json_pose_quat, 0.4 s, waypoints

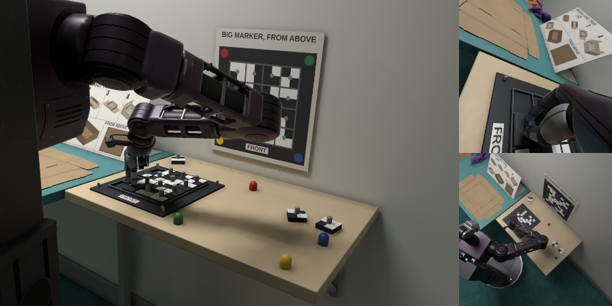R 380 -25 38, 0 -2 -100, 79 61 -1, 4, tips 13 30 105, 21 45 106, 5 48 106, -9 35 50, -18 34 45. Base. Camera -483 -465 404, 94 21 -28, 23 -97 6
{"arm": {"position": [0.380, -0.025, 0.038], "rotation": [0.004, 0.443, 0.897, -0.007], "gripper": 0.004, "thumb": [0.013, 0.030, 0.105], "index": [0.021, 0.045, 0.106], "middle": [0.005, 0.048, 0.106], "ring": [-0.009, 0.035, 0.050], "little": [-0.018, 0.034, 0.045]}, "base": [0.000, 0.000, 0.000]}

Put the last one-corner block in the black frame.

{"arm": {"position": [0.382, -0.025, 0.034], "rotation": [0.004, 0.442, 0.897, -0.007], "gripper": 0.000, "thumb": [0.015, 0.039, 0.102], "index": [0.019, 0.042, 0.105], "middle": [0.005, 0.045, 0.104], "ring": [-0.008, 0.035, 0.050], "little": [-0.017, 0.033, 0.046]}}
